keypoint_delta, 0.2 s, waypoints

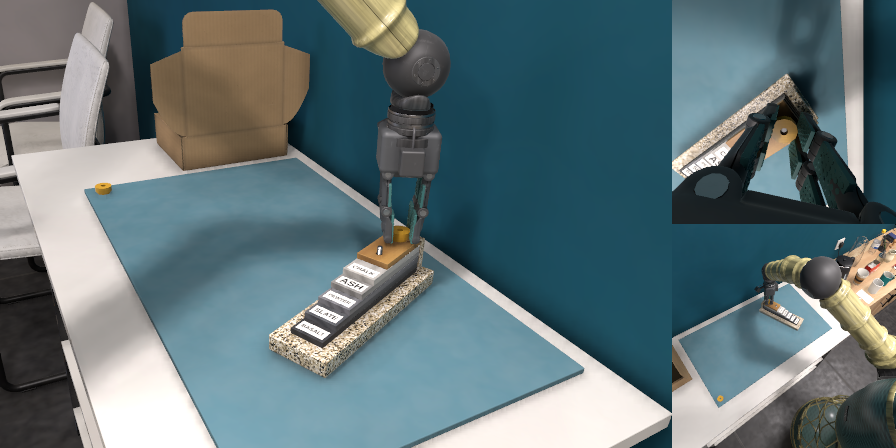R 115 402 812, 1 100 0, 100 -1 3, 25. Base. Camera 515, 2 45 89, 100 -5 0

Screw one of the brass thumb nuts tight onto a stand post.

R500500499505499463494499537 B500500500
